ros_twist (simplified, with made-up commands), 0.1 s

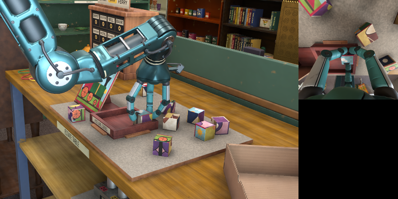R 464 174 51, -4 -1 -100, -15 -99 1, 34, tips 0 -11 153, 10 6 152, -46 26 154. Base. Camera 241 -718 406, 23 92 -33, 97 -22 4

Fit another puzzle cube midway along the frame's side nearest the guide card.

twist: {linear: {x: 0.000, y: 0.000, z: 0.000}, angular: {x: 0.00, y: 0.00, z: 0.00}}
gripper: {position: 0.038}
thumb: {thumb_x: 0.000, thumb_y: 0.000, thumb_z: 0.000}
index: {index_x: 0.000, index_y: 0.000, index_z: 0.000}
middle: {middle_x: 0.017, middle_y: -0.007, middle_z: -0.010}
cmd_vel: {linear: {x: 0.000, y: 0.000}, angular: {z: 0.00}}
